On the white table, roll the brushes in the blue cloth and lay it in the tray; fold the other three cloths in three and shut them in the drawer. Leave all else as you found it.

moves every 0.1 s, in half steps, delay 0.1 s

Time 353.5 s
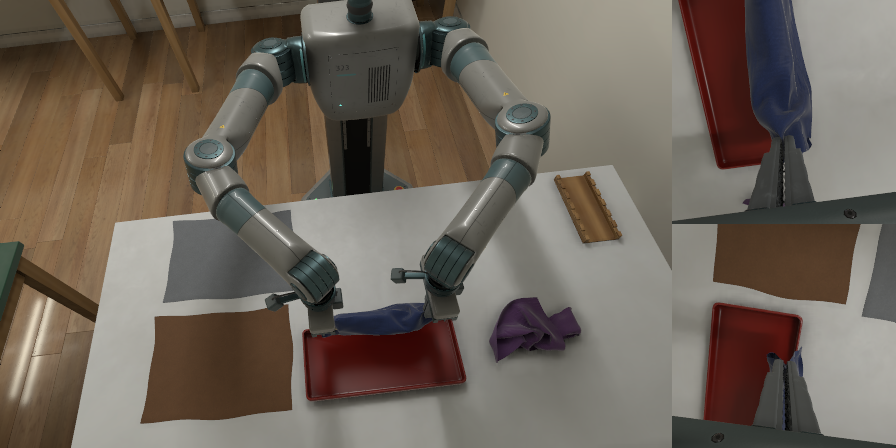C559 R485733325500600500488500599004e429666390 L544735332500600500488500599004e589664406

B516500500
B527500500
L502506494502500501500 B535500500
B539500500
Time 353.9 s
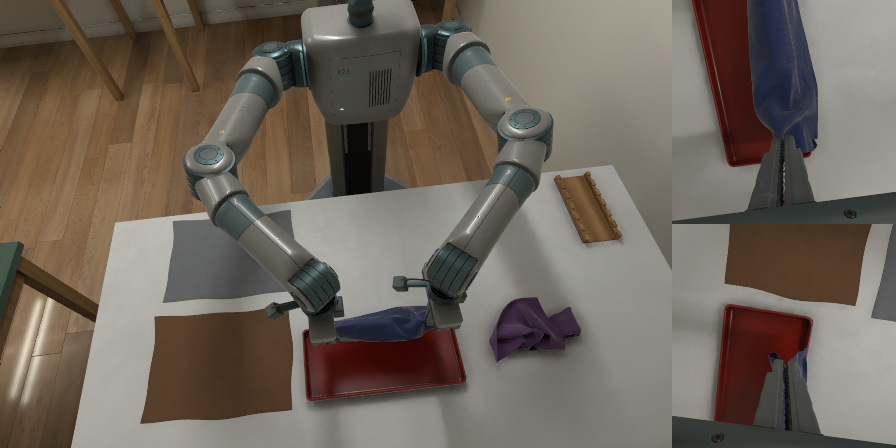C559 R485733318500600500487500599004e430667384 L545734325500600499488501599004e589664400

B539500500
B534500500
B525500500
B514500500
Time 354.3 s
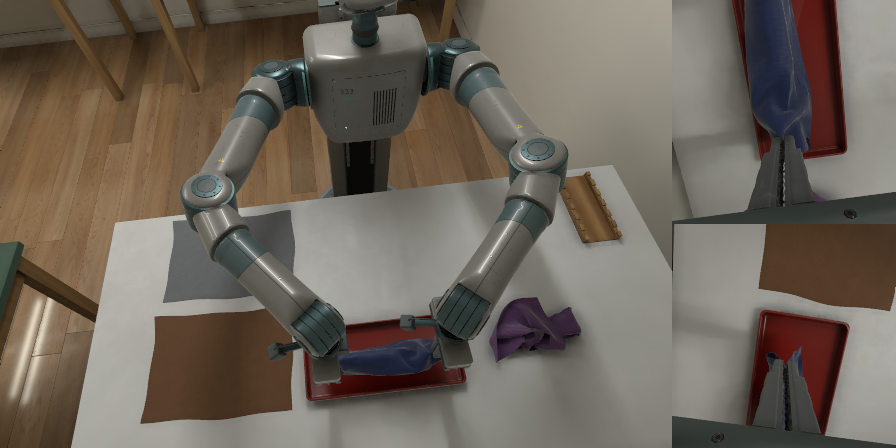C559 R488734301500600500488500599004e431666366 L547735308500600500488500599004e592664382

hold
hold
hold
hold
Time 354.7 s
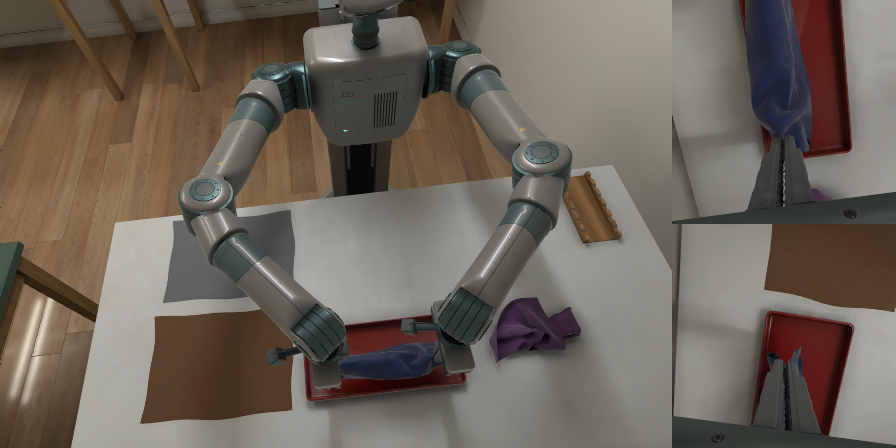C559 R488732301500600500488500599004e431666365 L547734308500600500488500599004e592664381

hold
hold
hold
hold
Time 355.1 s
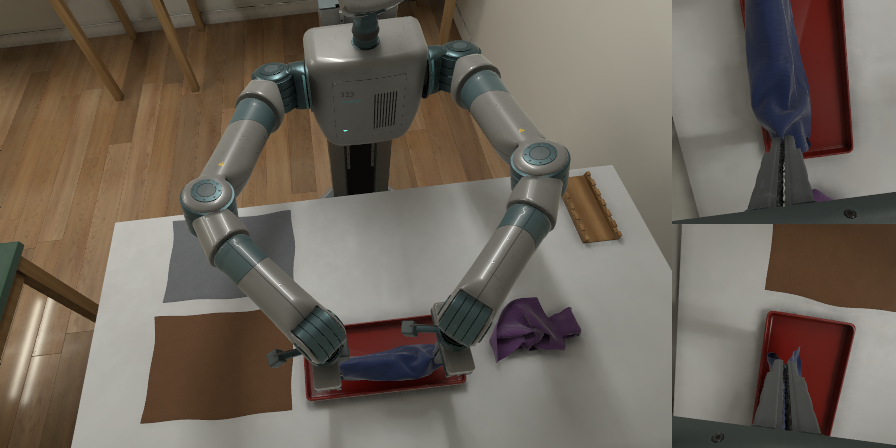C559 R488733300500600500488500599004e432667365 L547735307500600500488500599004e592664381

R500496504 L500498504
hold
L501500503
hold
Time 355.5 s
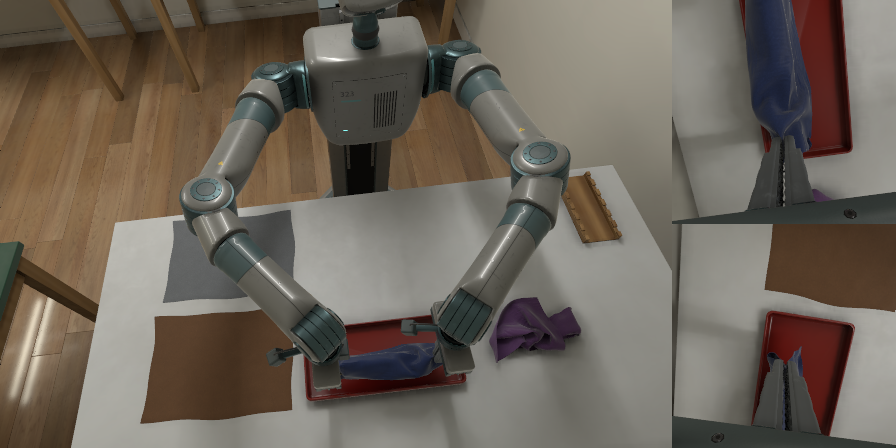C559 R488733300500600500488500599004e432666365 L547735307500600500488500599004e592664381

hold
hold
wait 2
R500502500 L502502501
R501506496 L501506496
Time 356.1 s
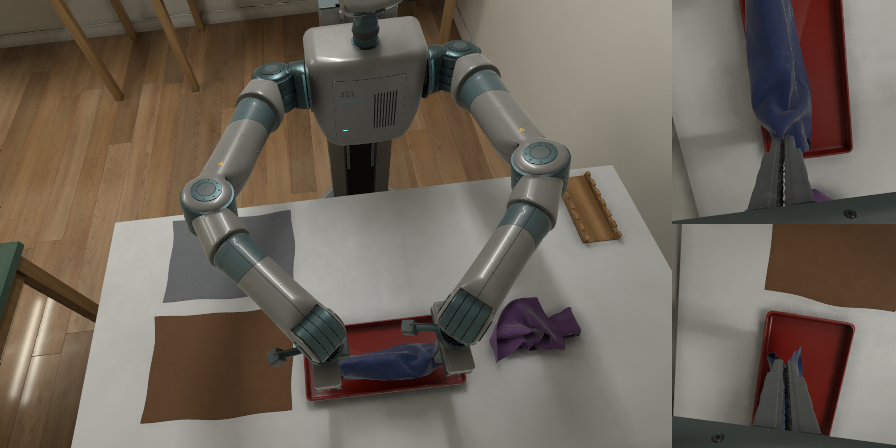C559 R488733300500600500488500599004e432667365 L547735307500600500488500599004e592664381

R503512493 L503512493
R504516491 L504516489
R504518489 L504518489
R504520491 L504520489
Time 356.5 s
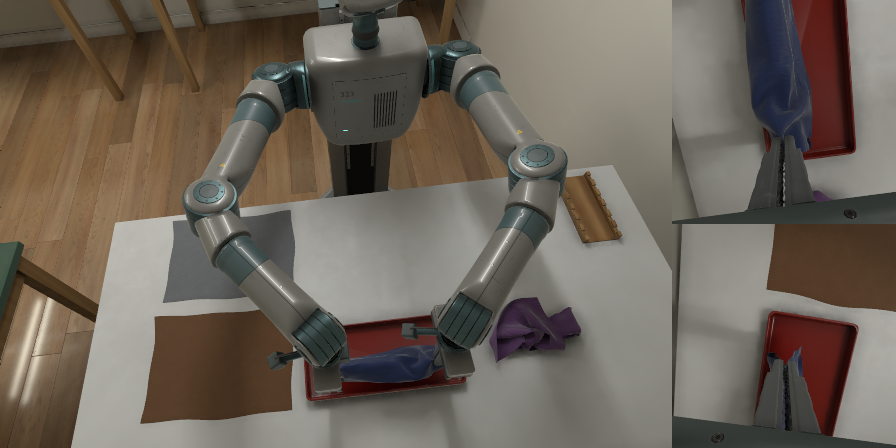C559 R488735299500600500488500599004e433668365 L547737306500600500488500599004e591666380

R501520492 L503520493
R502522494 L501522496
R501522498 L502522501
R501524503 L501522503
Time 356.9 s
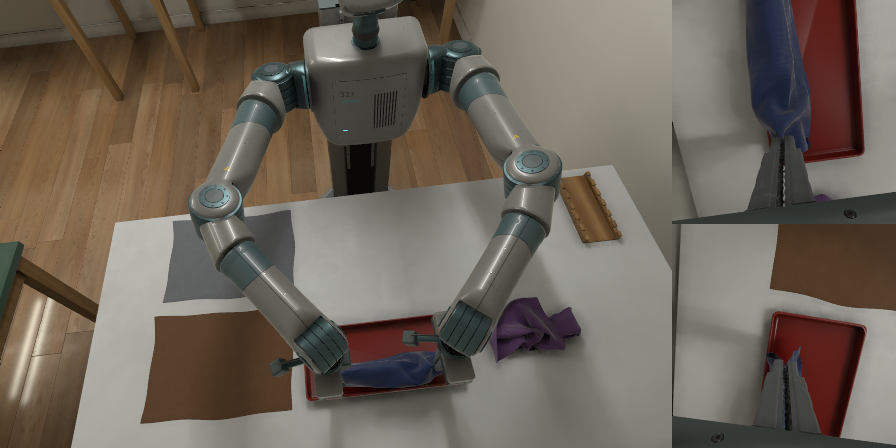C559 R488739297500600500488500599004e435671364 L548741304500600500488500599004e589669379

R500524506 L501522507
R500522511 L501522509
R499520513 L499520513
R499518513 L500518515
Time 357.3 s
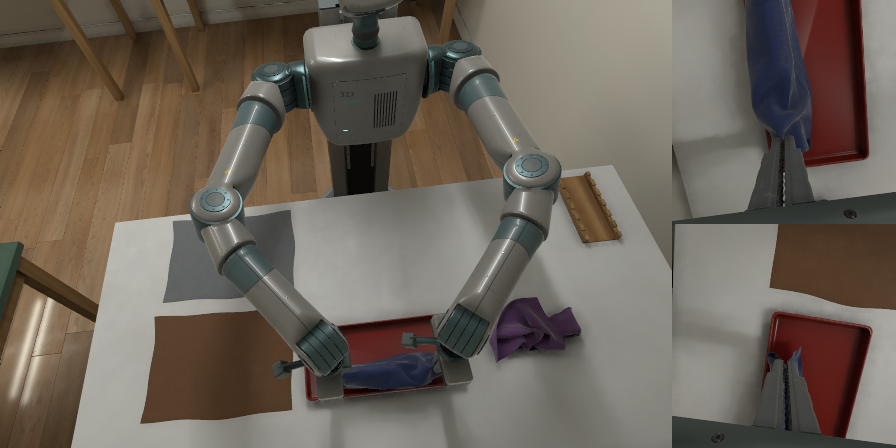C559 R488743297500600500488500599004e434673364 L548745304500600500488500599004e590671379

R498516514 L500514517
R497514518 L499514519
R498512521 L498514521
R497512523 L498512521
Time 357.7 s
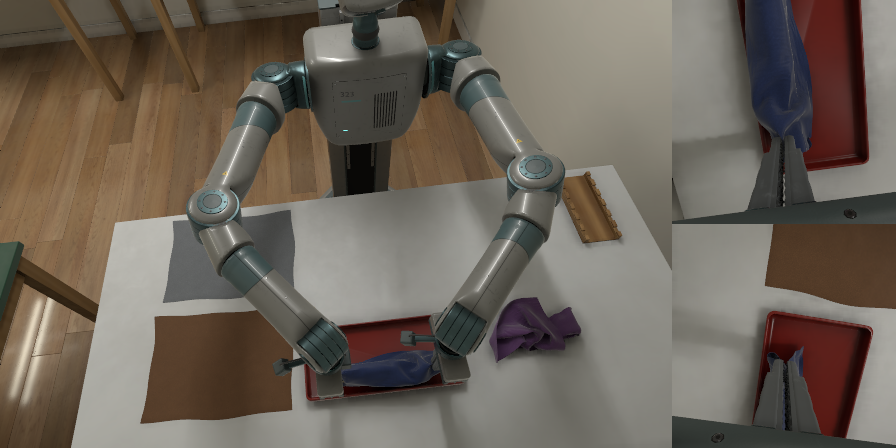C559 R488746299500600500488500599004e431674364 L547748307500600500488500599004e593672379

R497512523 L497512523e506504500
R497512523 L499510523e508502501
R499510523 L499510523e506500500
R499510523 L499508523
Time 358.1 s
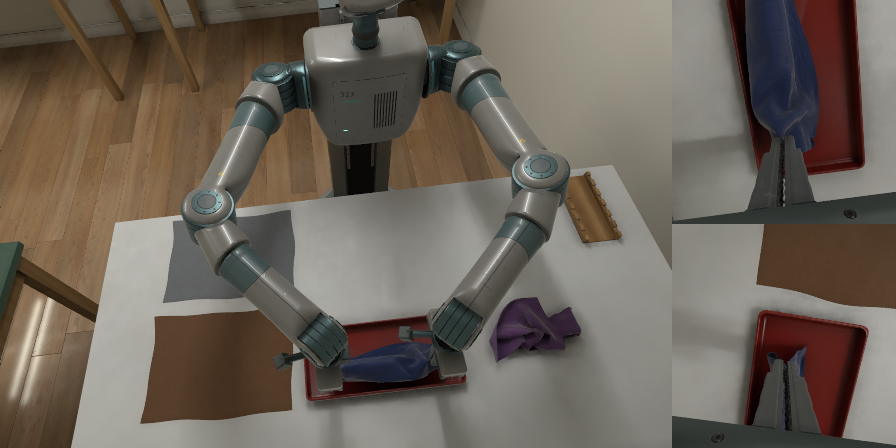C559 R488749302500600500488500599004e428674365 L547750310500600500488500599004e596672380

R498508521 L498508521
R499506519 L499508519
R498504516 L500506517
R498504514 L501504513
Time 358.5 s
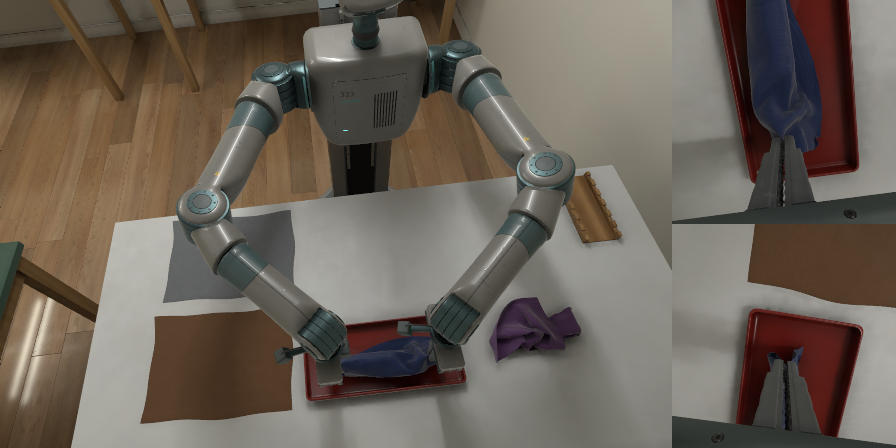C559 R487750305500600500488500599004e426675365 L547752313500600500488500599004e598671381

L500502511
L500500506
hold
hold
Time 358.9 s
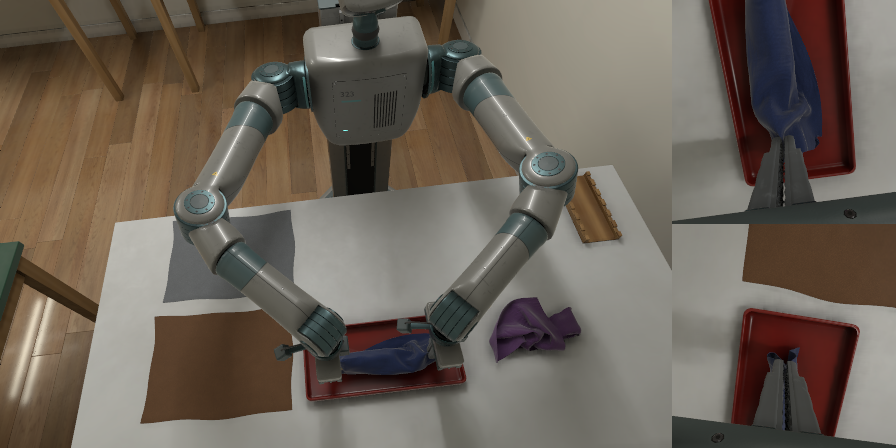C559 R487751306500600500488500599004e425675365 L547753314500600500488500599004e599671381

hold
hold
R502490501498502499500 L502490501498500499500
R503484499494502500500 L501484498494500500500
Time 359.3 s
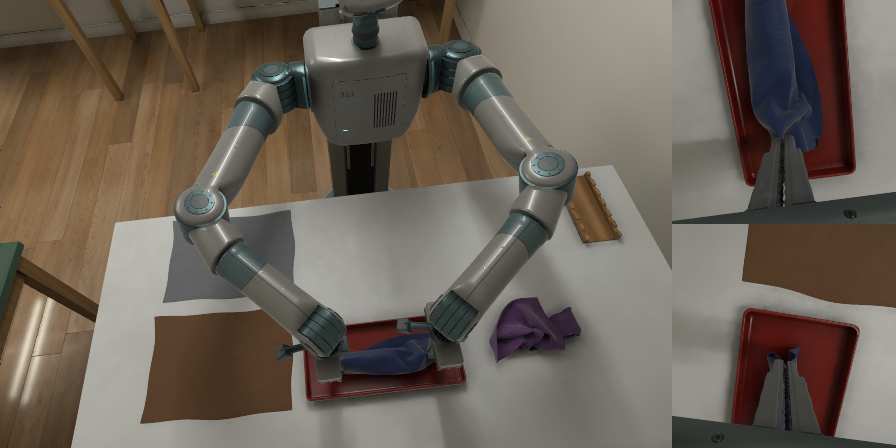C559 R487751306500600500488500599004e425675365 L547753314500600500488500599004e598671381

R501476496492500499500 L501476496492500499500
R502472494490500498500 L502472494490500498500
R501468492490500498500 L502468494490500498500
R501466492488500497500 L501466492489500500500
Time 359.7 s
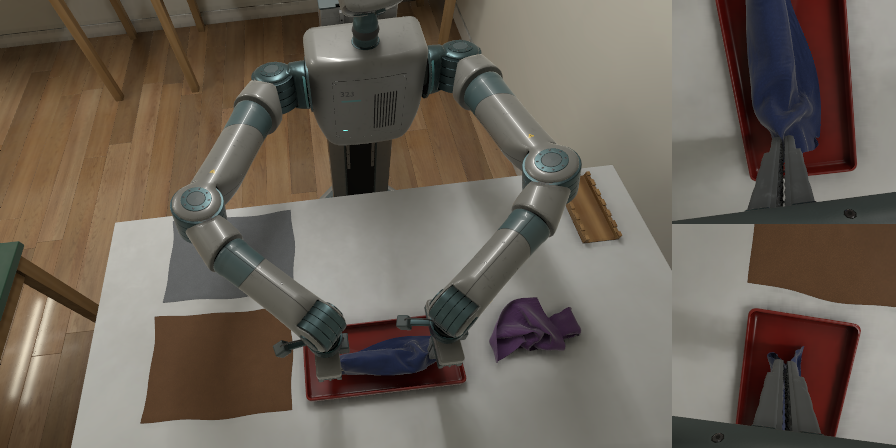C559 R487748306501600496488504599004e424674366 L547750313501600496488504599004e600670381

R502464490487500499500 L502466490487500499500
R502464490487500499500 L502466490487500499500
R503464488486500498500 L503466488486500498500
R503466488486500498500 L503466488486500498500
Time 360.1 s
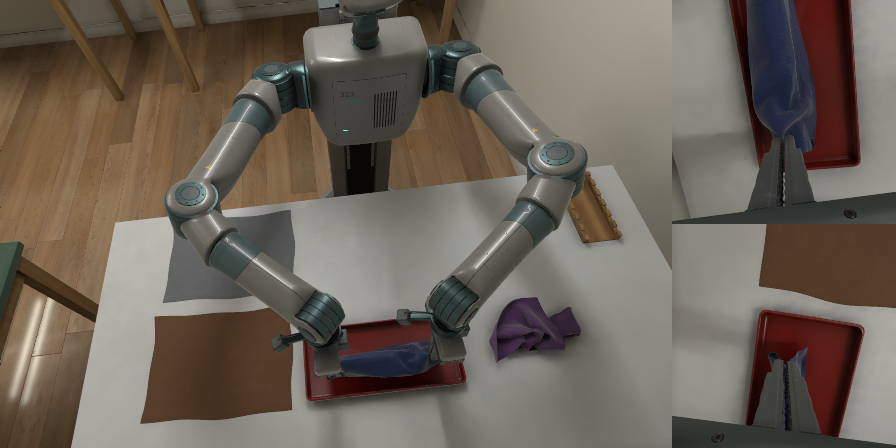C559 R488742303501599488488512599004e422670367 L547744310501599488488512599004e602666383

R503468486484500498500 L503468488484500498500
R503470486484500498500 L503472486484500498500e504480506
R502474484484500498500 L504476484482500497500
R503476482482500497500 L503476482481500499500
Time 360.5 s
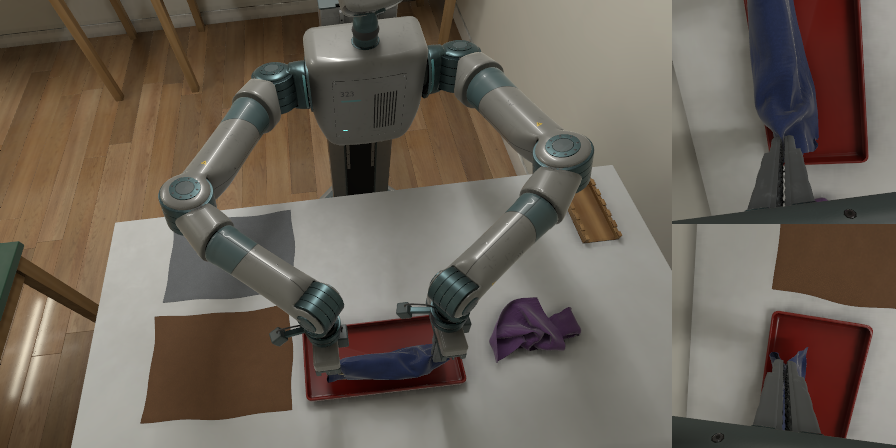C559 R488738301503598480488521597004e420668368 L547740308503598479488521597004e603662384

R502478479479500498500 L504478480479500498500
R503478475477500497500 L506480474477500497500
R505480472475500497500 L505480472477500497500
R504480469475500497500 L506482470475500497500
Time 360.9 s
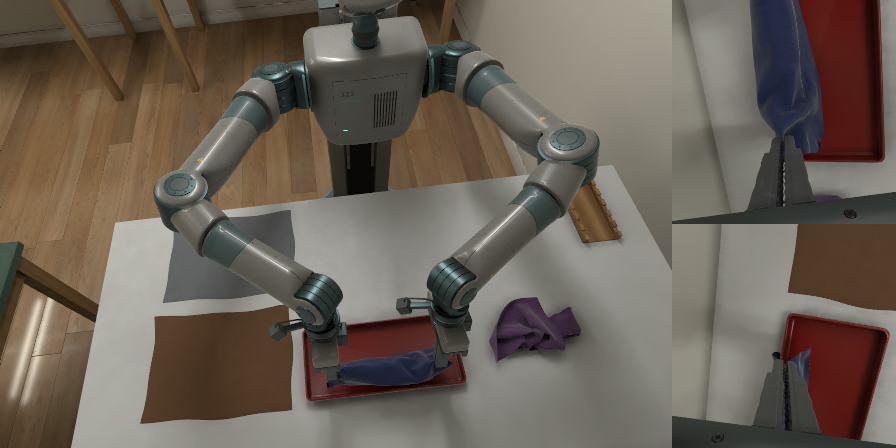C559 R488735296504595468488532594004e417666369 L548737304504595468488532594004e605659385

R505484467475500497500e495498502 L505484467475500497500
R505484467475500497500e497498501 L505486467475500497500
R506488470475500497500e497498501 L504488469475500497500
R506488470477500497500e498506499 L503490471477500497500
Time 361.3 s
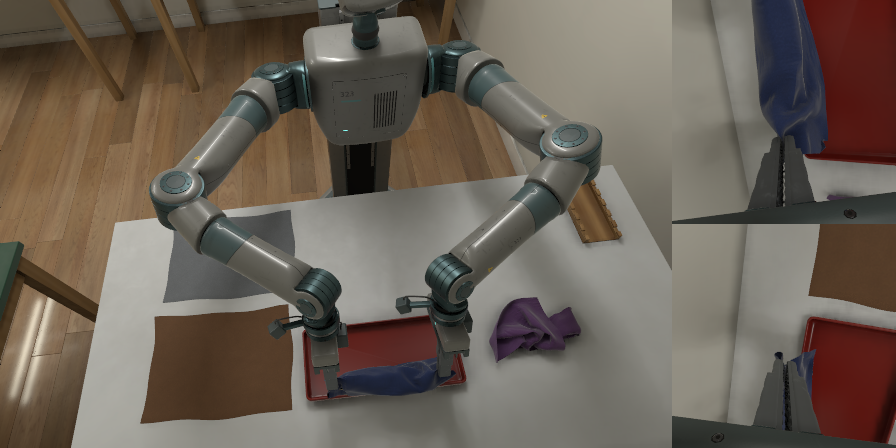C559 R489733291505590456489544589004e416666370 L549735298506590456489544589004e606658386

R505492472477500497500e498506499 L505494472477502497500
R505496472479500498500e498510499 L505496472479502498500
R503502471479500498500e499516497 L505500472479500498500
R505502472480500496500 L505502472479500498500
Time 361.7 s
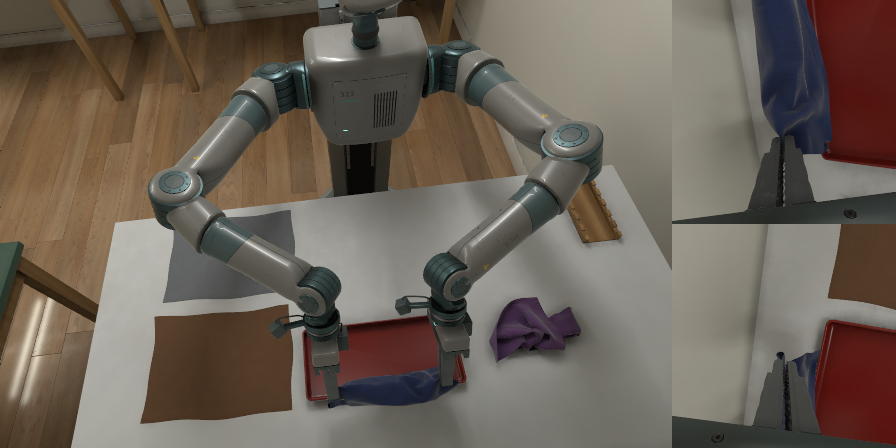C559 R490732286506584446490554583004e415666370 L549734293506584446490554583004e606659386

R505506472480500496500 L505506472479500498500
R505506472480500496500 L503506471481500499500e492516493
R504506474481500499500 L505508472482500497500e490512494
R504506474481500499500 L504506474482500497500e490512494
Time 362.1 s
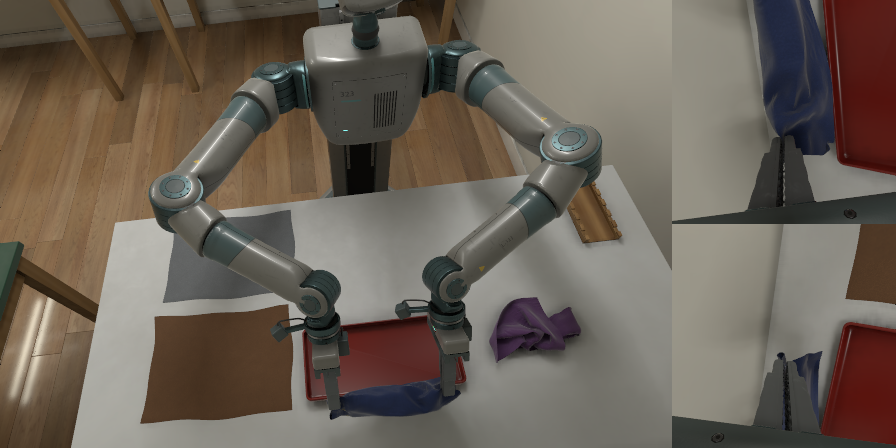C559 R490734281508578438491563577004e414669370 L550736288507578438491563577004e606660385

R503506477484500498500 L503506477484500498500e492518493
R504506480486500498500 L501506481486500498500e494520493
R502504484488500497500 L502504484487500499500
R503502486490500498500 L503502486489500500500
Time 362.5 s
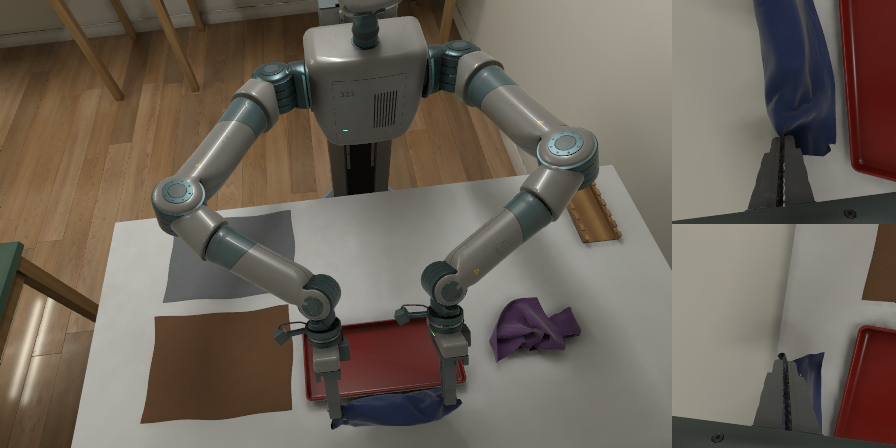C559 R491735277508573432491569572004e414672369 L550737284508573432491569572004e605662385

R501500492 L503500493
R501498498496500500500
L502498501498500499500
hold
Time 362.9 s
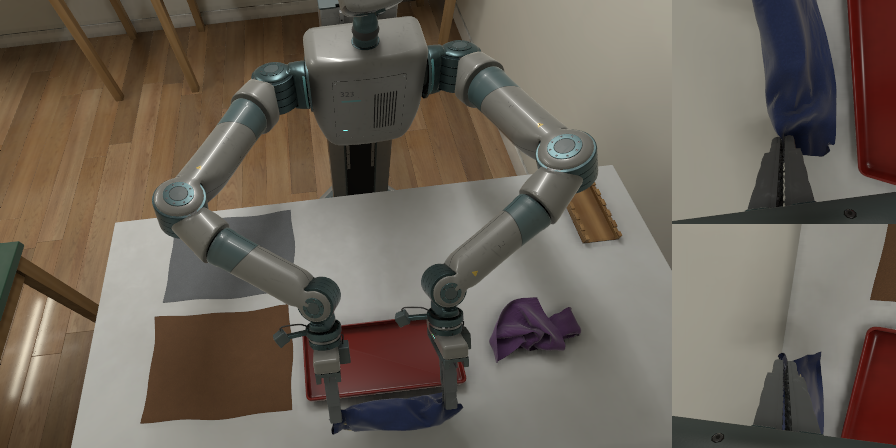C559 R491735276509571430491571570004e414673369 L550737283508571430491571570004e606663385

R501498503
hold
hold
R501504503 L501504503
R501512503 L501512503
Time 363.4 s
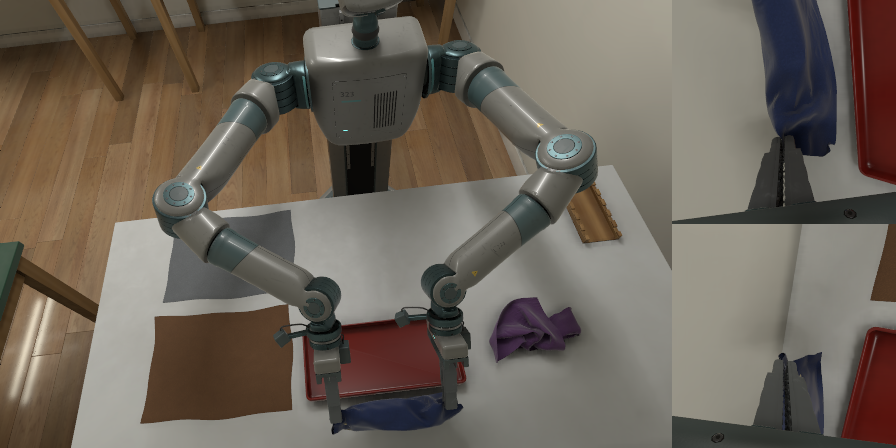C559 R491736276508570430491571570004e415673369 L550738283509571430492571570004e605663385

R499520502 L501522503
R499526502 L499526502
R499528502 L499528502
R501528503 L499528502
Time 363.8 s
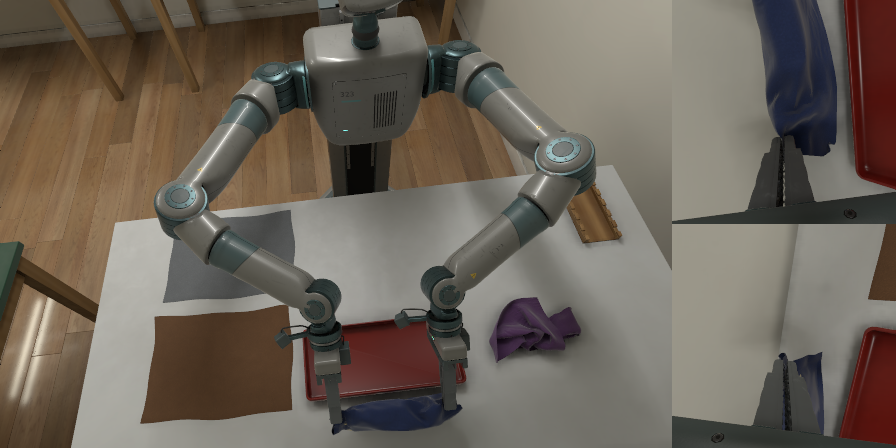C559 R491739276508571430491571570004e415676369 L550741283509571430492571570004e605666384

R501526503 L501528503
R501524503 L500524504
R500518504 L501520507
R501512509 L501514509
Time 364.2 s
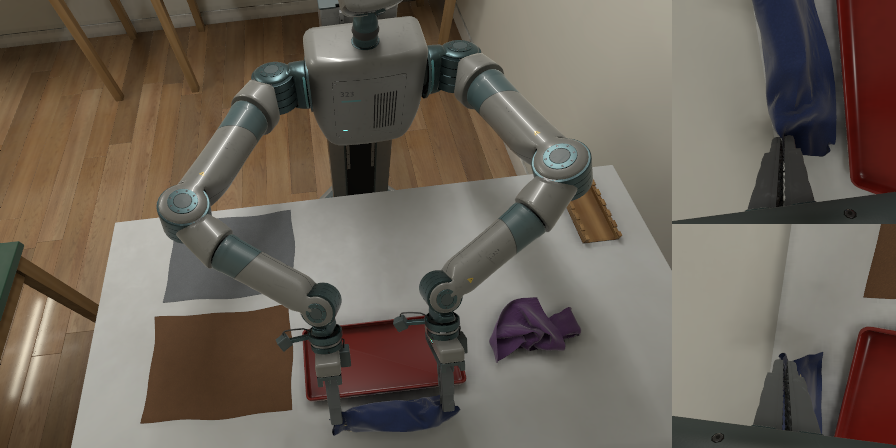C559 R491744276508571430491571570004e415678368 L550746283509571430491571570004e605669383

R498510514 L501512513
R499508519 L499510519
R497508523 L499508523
R498506527e495500502 L498508527e502500501
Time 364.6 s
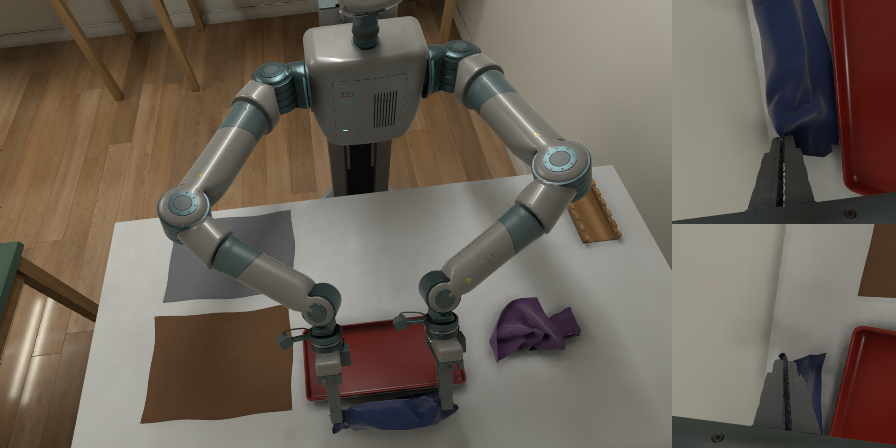C559 R491746277508570430491571570004e414679369 L550748285508571430491571570004e606670383

R496504531 L497506529
R497504533 L498506532
R495504533 L497504533
R498502532 L498504532
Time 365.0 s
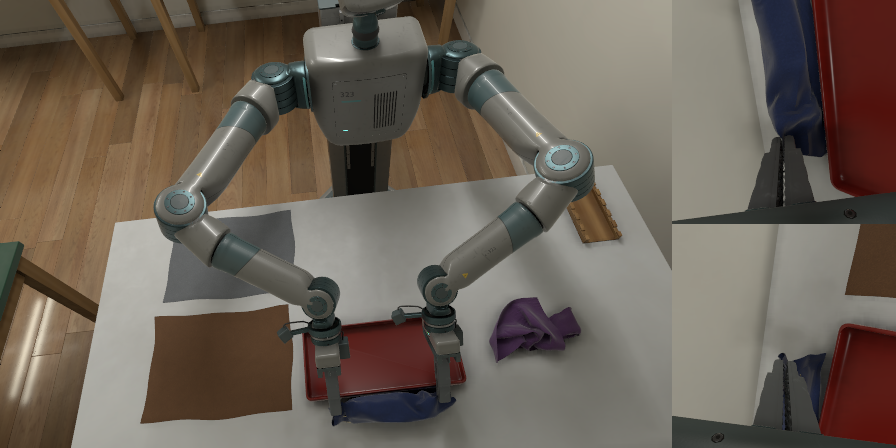C559 R490747282509570429491571570004e412679370 L550750289508570430492571570004e607669384

R497502529 L498502532
R499500530 L496502531
R496500531 L498500532
R497500533 L496500531
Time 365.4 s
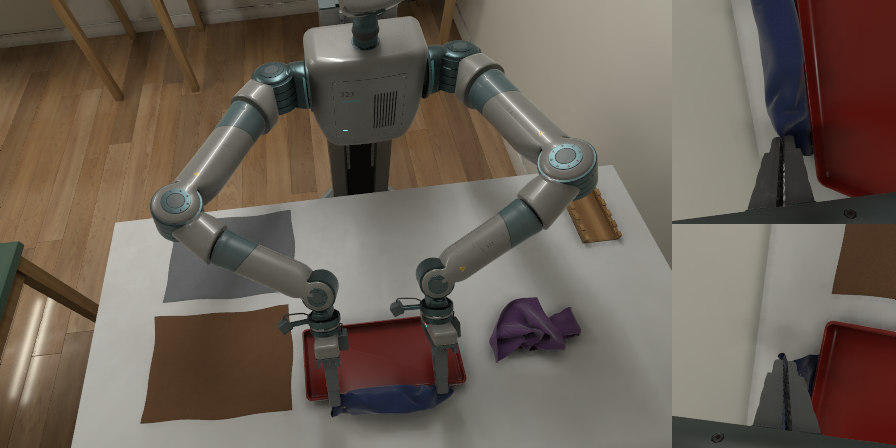C559 R490748286508570430491571570004e409679370 L549751294508570430492571570004e609669385

R497500533 L498500532
R497500533 L497500533
R495500533 L497500533
R495500533 L497500533
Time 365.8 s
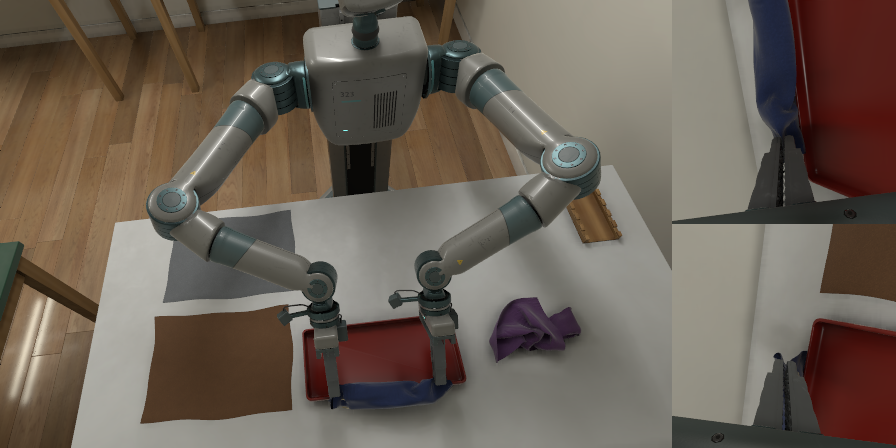C559 R489748291508570429491571570004e407680371 L548751298508570430492571570004e611669385

R498500532 L498500532
R499500530 L499500530e502498501
R499502530 L497502529e500498500
R497504529 L497504529e500498500
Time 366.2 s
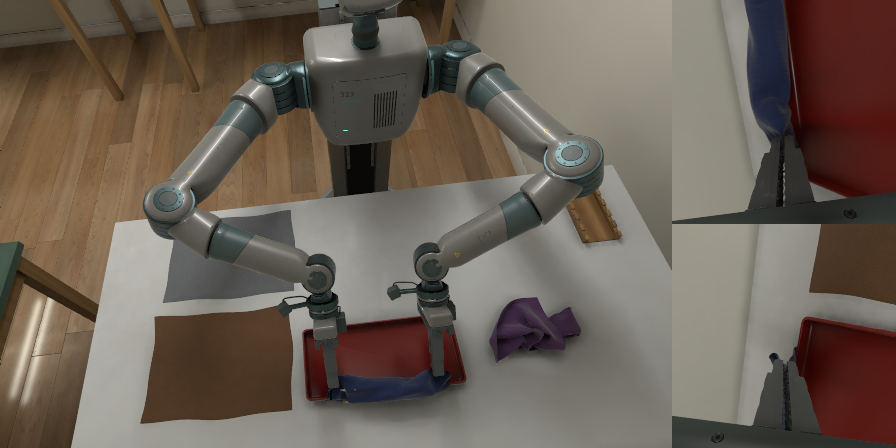C559 R489749296508570429491571570004e405680372 L548751303508570429492571570004e612668386

R497506529 L497506529
R495508528 L497508529
R498508527 L498508527
R498510525 L498510527
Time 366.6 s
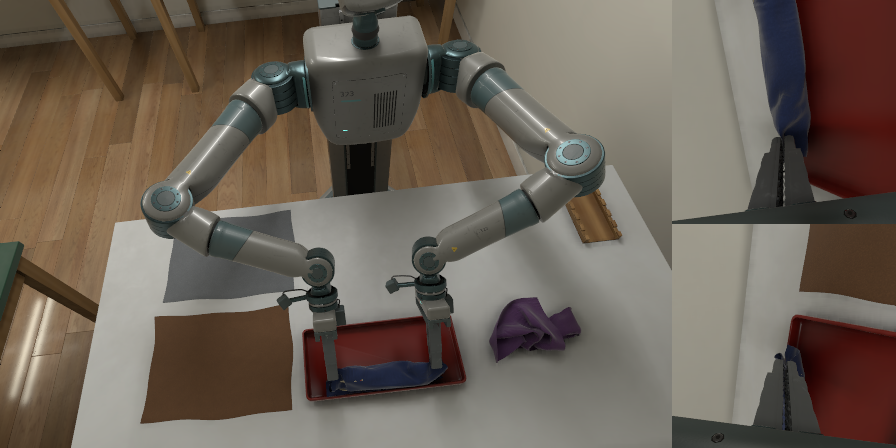C559 R488750300508570430491571570004e404681373 L547753307508570430492571570004e612668386

R498508525 L498510525
R497508523e497502501 L497510523
R499508519 L499508519
R500506515 L498506514
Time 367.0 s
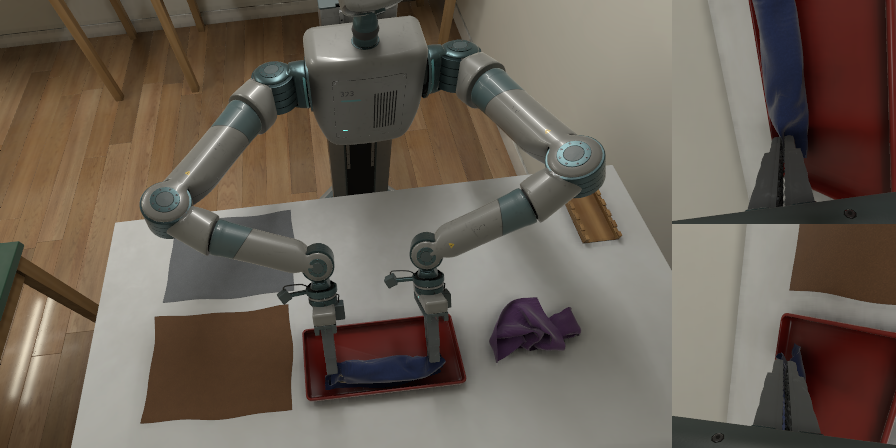C559 R487752304508570430491571570004e403682373 L547754311509570430492571570004e613670386

R500502511 L500504511
hold
L500500504
hold
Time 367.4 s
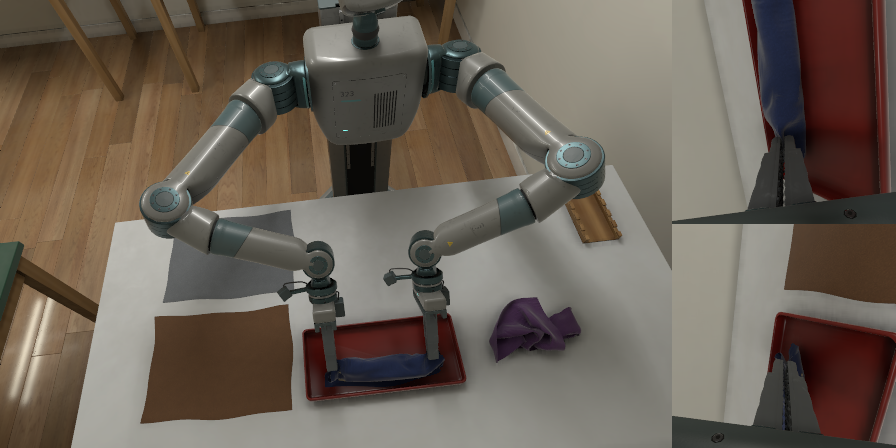C559 R487753305508570430491571570004e403682373 L547755312508570430492571570004e613670386

hold
R501498503
hold
hold
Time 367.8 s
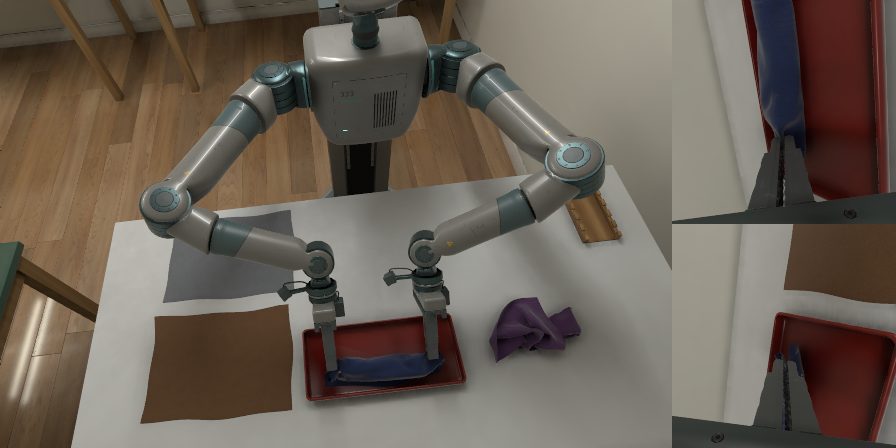C559 R487753305508570430491571570004e403682373 L547755312509571430492571570004e613670386

R500500504 L500500504
R499502508 L501502509
R497506512 L501504513
R498508514 L500506515
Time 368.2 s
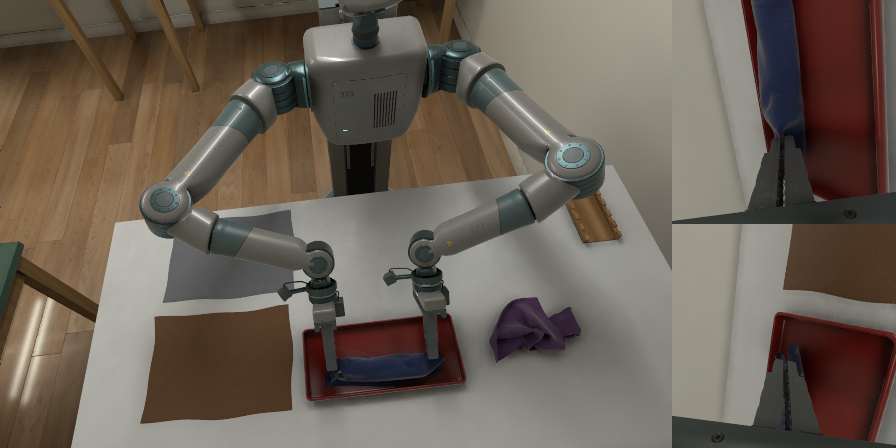C559 R487753305508570430491571570004e403682374 L547756312508571430492571570004e613670386

R498510516 L500508515
R498510516 L500508517
R498510516 L500508515
R498508516 L502508516
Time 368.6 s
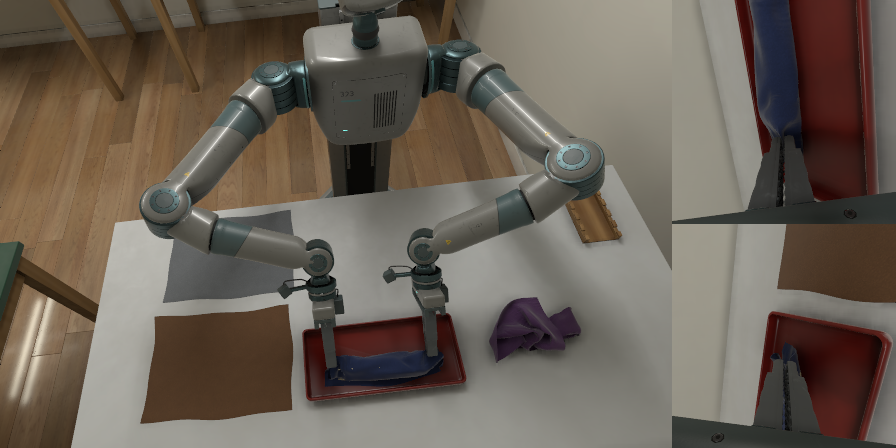C559 R487755308508570429491571570004e402684374 L547757315508570430492571570004e613672386

R498506514 L501508513
R497504512 L502506512
R499502508 L501502509
hold
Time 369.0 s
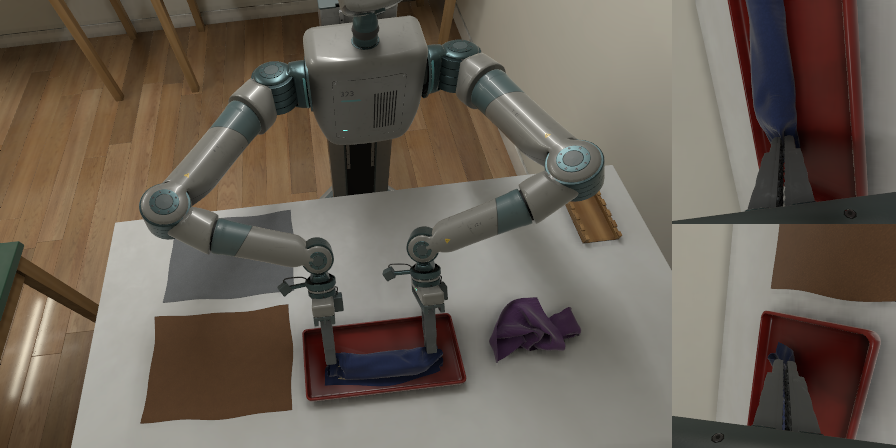C559 R486757310508570430491571570004e401685374 L547759317508570430492571570004e614673386

hold
hold
hold
L501498503500500500510
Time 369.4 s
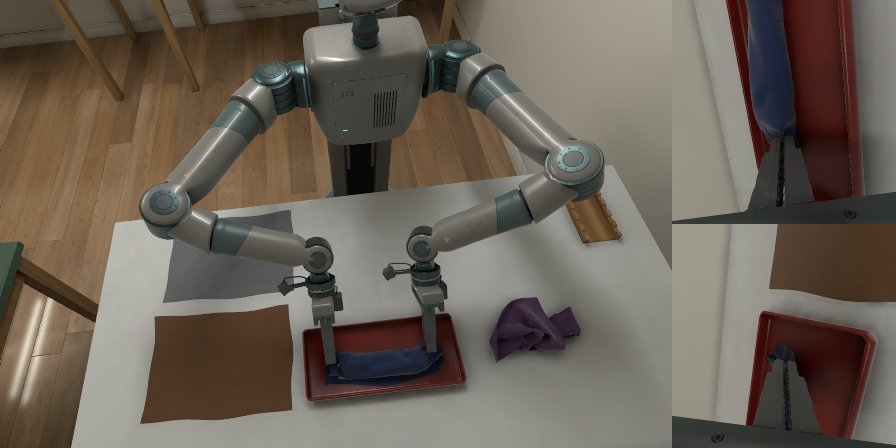C559 R486757310508570430491571570004e401685374 L547759317509570430492571570004e614673386

L501498503500500500503
R501496503500500500510 L501496503500500500504
R501496503500500500506
R501494503500500500504 L501494503500500500505
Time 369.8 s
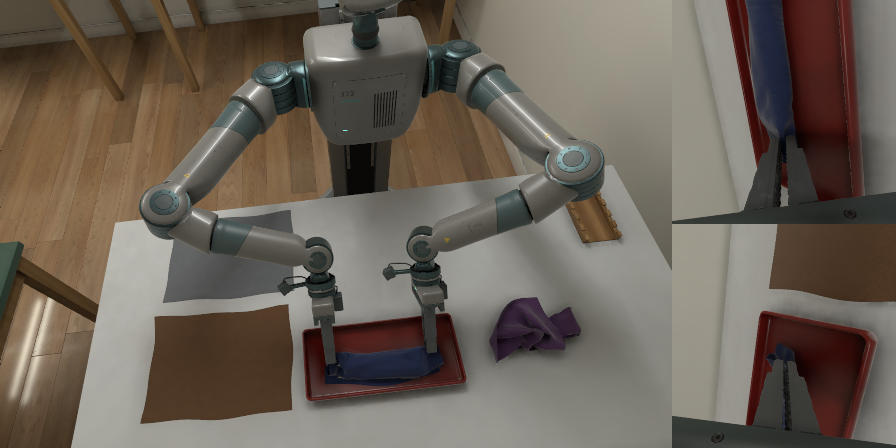C559 R486757310508571430491571570012e401685374 L547759317509571430492571570010e614672386

hold
R499494502500500500505 L501494503500500500506
R499494504 L500494504
R500492504500500500504 L500494504500500500503
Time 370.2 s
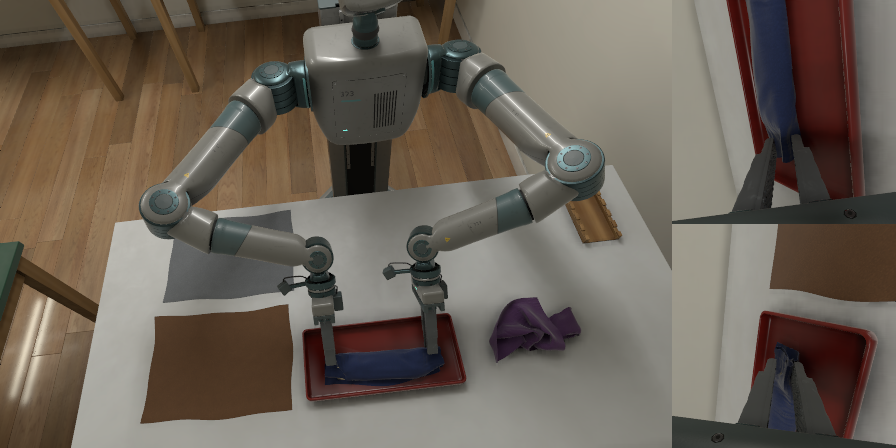C559 R486756310508571430491571570020e401684374 L547758317509571430492571570021e614672386

L500492504
R500492504 L500492504
R500490506 L500488506
R498484510500500500504 L500486511500500500504
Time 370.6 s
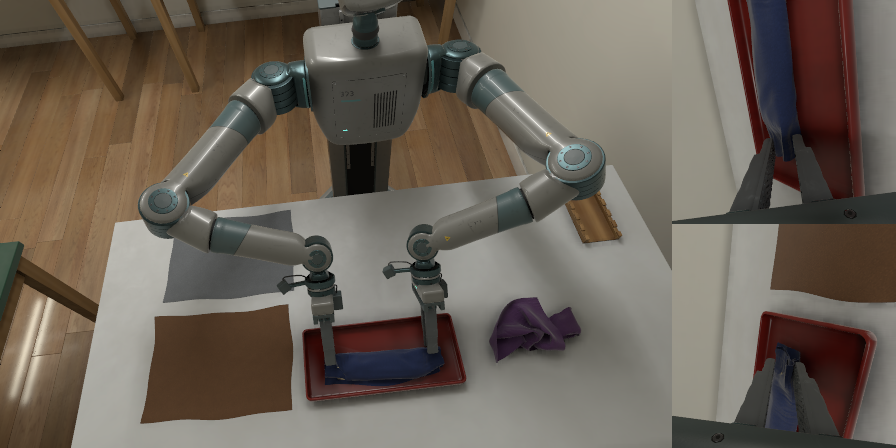C559 R486755310508571430491571570024e401684374 L547757318509571430492571570024e614671386

R498480516 L500482515
R496476520 L503478520e505484504
R495474524 L502474522e502478505
R493472523 L503472525
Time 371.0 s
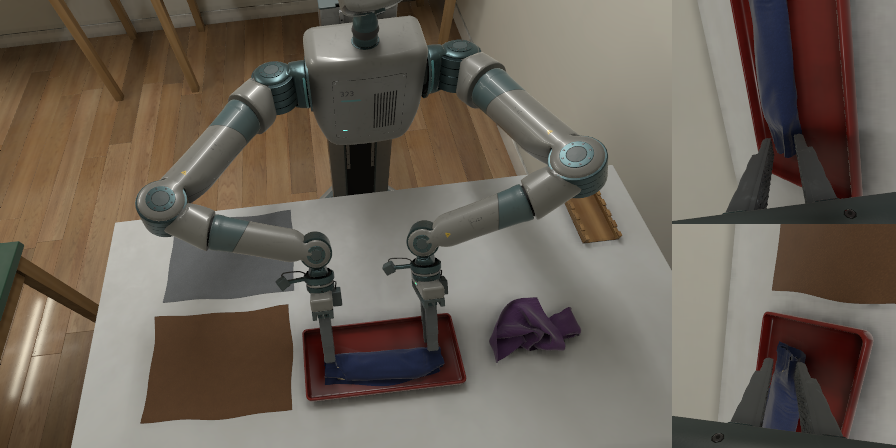C559 R486753312509571430491571570028e399682375 L547755320508571430492571570028e615669387

R493472523 L504472523
R493472519 L504472521
R491474516504500501500 L508472518504500501500
R488476514512498503500e495468507 L510472517510500502500
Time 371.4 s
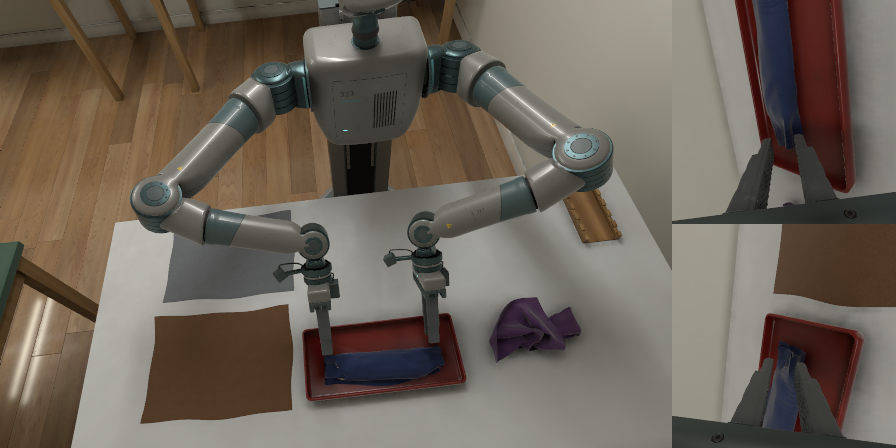C559 R484748316509571430492571570028e397680377 L547751323509571430492571570028e616665389

R484474513519498506500 L517470517518500503500
R480472511527496507500 L521470517527500502500
R478472511534496507500 L526468517535500503500
R478472511537494509500 L526468517539500505500
